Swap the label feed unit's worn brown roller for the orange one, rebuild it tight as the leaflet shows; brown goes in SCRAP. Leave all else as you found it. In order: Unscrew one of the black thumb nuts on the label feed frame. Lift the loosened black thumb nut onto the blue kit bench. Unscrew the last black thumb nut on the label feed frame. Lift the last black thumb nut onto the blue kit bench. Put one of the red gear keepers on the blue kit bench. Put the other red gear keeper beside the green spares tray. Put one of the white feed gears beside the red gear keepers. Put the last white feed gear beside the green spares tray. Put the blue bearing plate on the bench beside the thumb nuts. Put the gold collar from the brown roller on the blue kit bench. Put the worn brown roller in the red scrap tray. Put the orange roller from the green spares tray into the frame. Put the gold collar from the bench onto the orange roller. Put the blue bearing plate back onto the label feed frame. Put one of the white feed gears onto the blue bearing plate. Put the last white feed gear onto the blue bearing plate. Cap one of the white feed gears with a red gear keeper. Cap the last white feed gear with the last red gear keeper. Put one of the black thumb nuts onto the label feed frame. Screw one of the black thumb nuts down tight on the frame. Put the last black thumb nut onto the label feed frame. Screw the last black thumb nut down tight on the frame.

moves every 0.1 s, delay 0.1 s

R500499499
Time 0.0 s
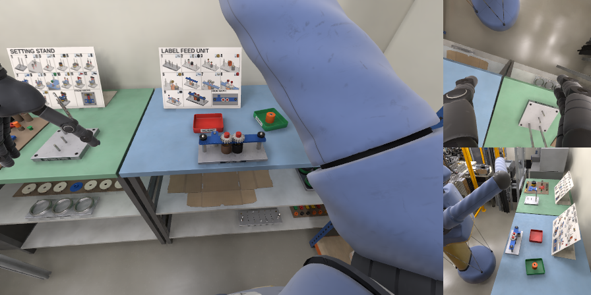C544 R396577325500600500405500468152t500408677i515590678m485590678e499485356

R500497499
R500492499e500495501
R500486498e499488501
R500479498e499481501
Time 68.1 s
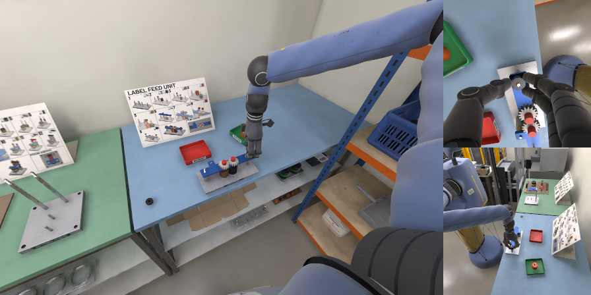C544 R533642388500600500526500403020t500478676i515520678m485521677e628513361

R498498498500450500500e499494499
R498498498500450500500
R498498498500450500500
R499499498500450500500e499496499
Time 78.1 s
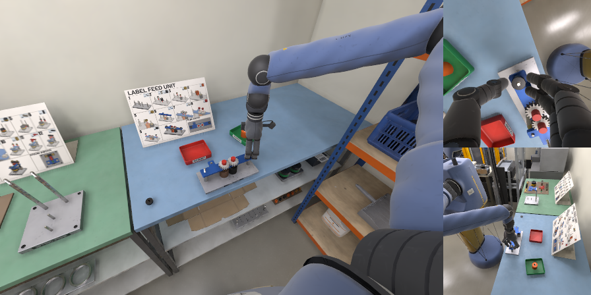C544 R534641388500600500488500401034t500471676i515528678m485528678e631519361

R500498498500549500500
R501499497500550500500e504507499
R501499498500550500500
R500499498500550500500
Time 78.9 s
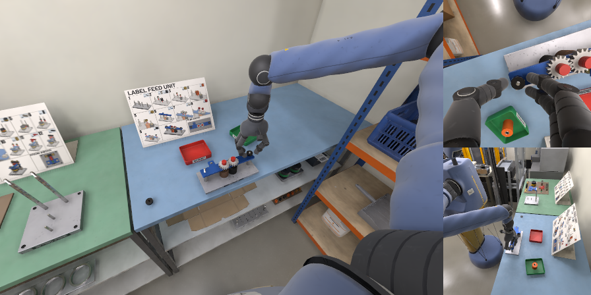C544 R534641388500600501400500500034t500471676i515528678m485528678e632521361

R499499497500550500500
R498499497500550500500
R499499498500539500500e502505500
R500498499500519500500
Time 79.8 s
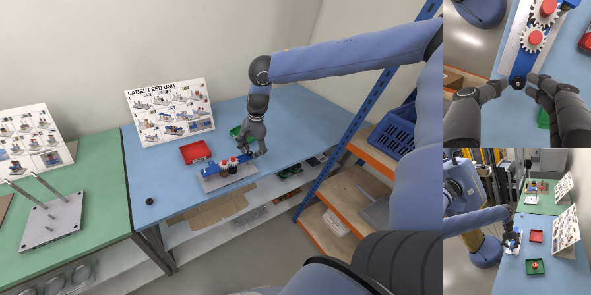C544 R534641387500600500431500573034t500471676i515528678m485528678e633523361

Rt500505500i500495500
R499500498t500505500i500495500m500495500
R499500498t500504500i500495500m500495500
R499500499500497500500t500501499i500499499m500499499
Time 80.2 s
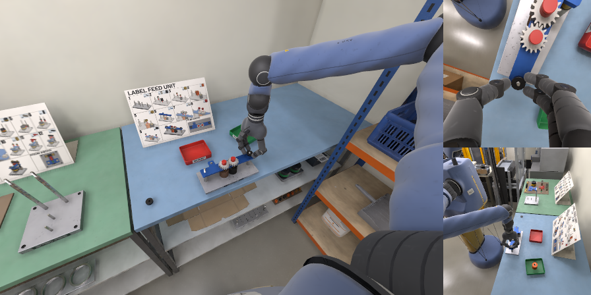C544 R534642387500600500431500572024t500477677i515522678m485523678e633524361

R500500499500480500500t500504498i500498499m500498499
R500499500500461500500t500507497i500496498m500496498e501499499
R500499500500452500500
R499498500500450500500i500494498m500495499e500496499
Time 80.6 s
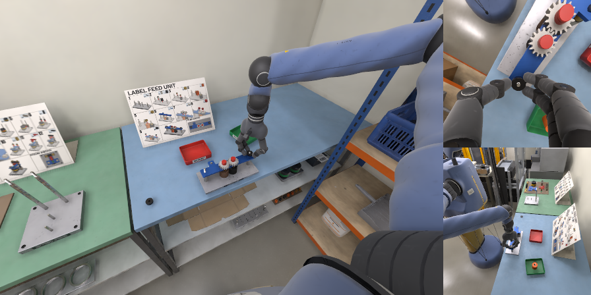C544 R534642387500600500414500551021t500478676i515521678m485521677e633523361

R499498500500450500500m500496499
R499498500500450500500t500506498e498497500
R499498500500450500500
R499498500501450500500e499495499
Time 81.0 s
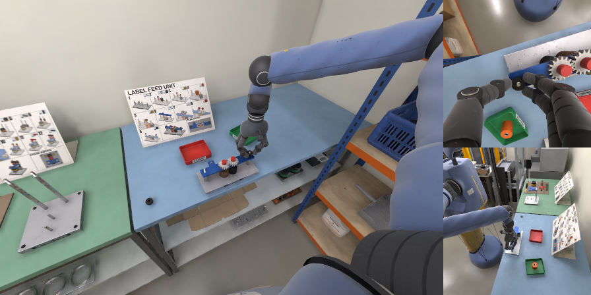C544 R534642388500600500402500481020t500478676i515521678m485521677e632521361

R499498500501450500500
R498498499500450500500
R498498499500450500500e498496500
R498498500500450500500
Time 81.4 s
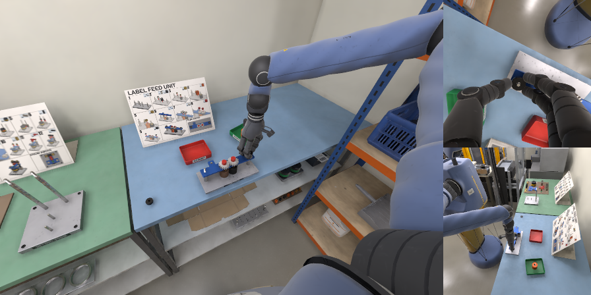C544 R534642388500600500440500420020t500478676i515521678m485521677e631520361

R498498499500450500500e498495500
R498498499500450500500
R498498499501450500500e500496499
R498498499501450500500
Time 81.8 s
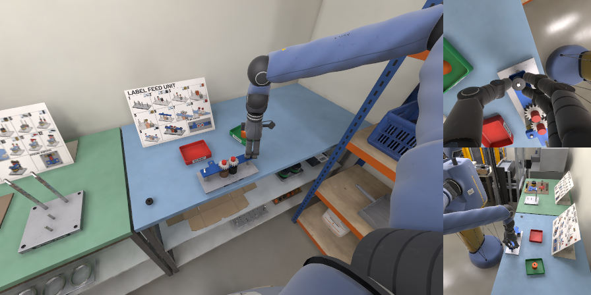C544 R533642388500600500508500400020t500479676i515521678m485521677e630517361

R498498498500450500500e498495500
R498498498500450500500
R498498498500450500500e499495499
R499498498500450500500
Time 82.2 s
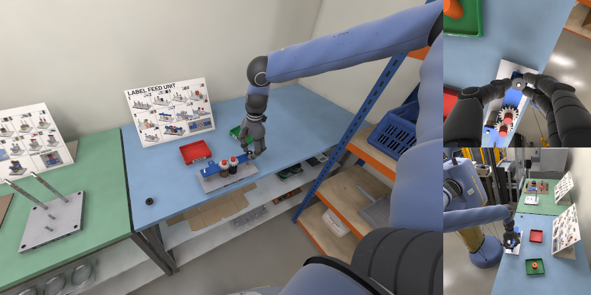C544 R533642388500600500572500431020t500479676i515521678m485521678e628515362

R499498498500450500500e499495499
R499498498500450500500
R499498497500450500500e499495499
R499498497500450500500
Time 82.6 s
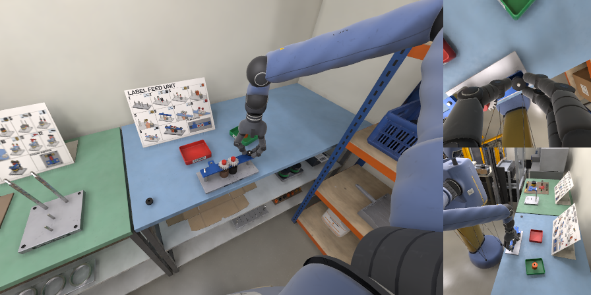C544 R533642388500600500600500497020t500479676i515521678m485521678e627512361

R499498498500450501500e502495497
R500498498500464501500
R500498498500484500500
hold
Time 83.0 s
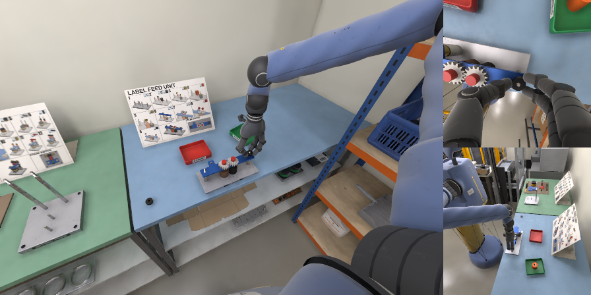C544 R533641387500600500581500558020t500479676i515521678m485521678e627509361

hold
R499498499t500504499i500496499m500497499e504506500
R499497499500503500500t500501500i500499500m500499500e507514501
R499497499500519500500t500499500i500501500m500501500e509519501
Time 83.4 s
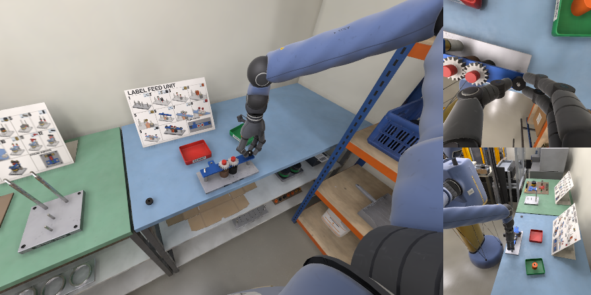C544 R533641387500600500579500561020t500479676i515521678m485521678e627509361

R498497500500537500500t500498500i500503500m500503500
R499497500500547500500t500496500i500504500m500503500
R499498500500549500500t500496500i500504500m500504500e503506500
R499499500500550499500i500503500
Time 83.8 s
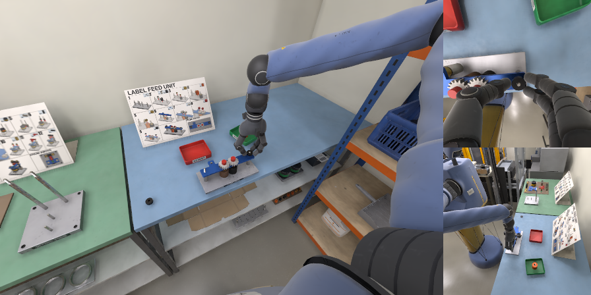C544 R533641387500600500598500521025t500476676i515523678m485524678e629515361

R499499500500550499500t500497500i500502500
R500499499501550500500i500502500e503509500
R500499499501550500500m500501500
R501498500500550500500t500499500e504506499
